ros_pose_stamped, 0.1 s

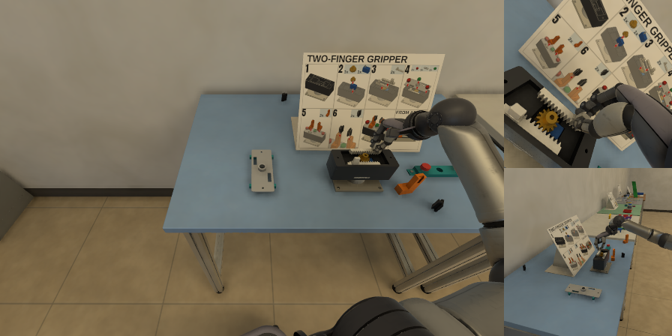R 430 -513 113, 6 9 -99, 93 -36 2, 3, tips 14 31 105, 21 46 106, 6 47 105, -9 37 47. Base. Head -20 49. Camera 123 -30 538, 62 -22 -75, -34 -94 0
pose: {position: {x: 0.4295, y: -0.5132, z: 0.1132}, orientation: {x: -0.823, y: -0.566, z: -0.050, w: 0.020}}
gripper: {position: 0.0030}
thumb: {thumb_x: 0.0136, thumb_y: 0.0310, thumb_z: 0.1048}
index: {index_x: 0.0212, index_y: 0.0462, index_z: 0.1060}
middle: {middle_x: 0.0060, middle_y: 0.0470, middle_z: 0.1047}
ring: {ring_x: -0.0088, ring_y: 0.0367, ring_z: 0.0467}
base: {forward: 0.0000, left: 0.0000, turn_left: 0.000}
head: {pan: -0.350, tilt: 0.850}

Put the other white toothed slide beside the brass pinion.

pose: {position: {x: 0.4307, y: -0.5137, z: 0.1085}, orientation: {x: -0.823, y: -0.566, z: -0.047, w: 0.018}}
gripper: {position: 0.0000}
thumb: {thumb_x: 0.0157, thumb_y: 0.0490, thumb_z: 0.0978}
index: {index_x: 0.0186, index_y: 0.0374, index_z: 0.1027}
middle: {middle_x: 0.0051, middle_y: 0.0401, middle_z: 0.1013}
ring: {ring_x: -0.0088, ring_y: 0.0368, ring_z: 0.0466}
